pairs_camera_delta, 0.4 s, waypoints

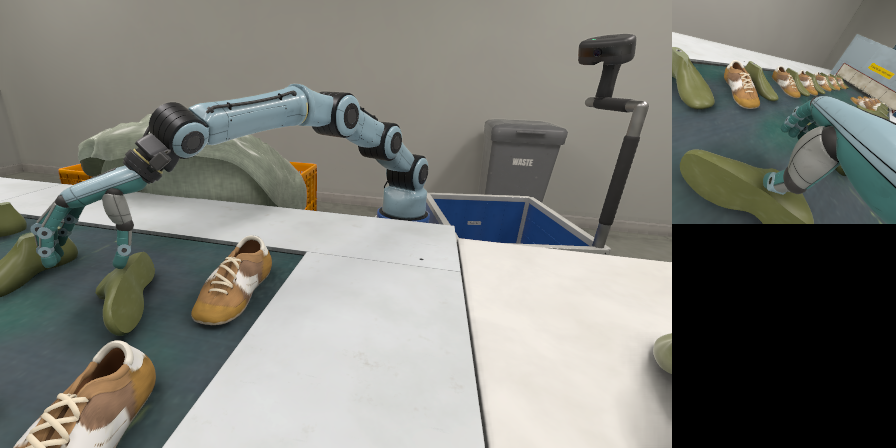R -411 56 614, -13 98 12, -92 -8 -39, 76, tips 19 11 149, 25 105 149, 5 105 149, -15 105 145, -33 107 130. Camera 363, 2 -93 -37

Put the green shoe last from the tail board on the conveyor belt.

position x=+24 y=+6 z=+11 rotation rx=+3.5 ry=+0.7 rz=-1.4 grip=+7 thumb thumb_x=-2 thumb_y=-8 thumb_z=-2 middle middle_x=+0 middle_y=+0 middle_z=+0 little little_x=+0 little_y=+0 little_z=+0
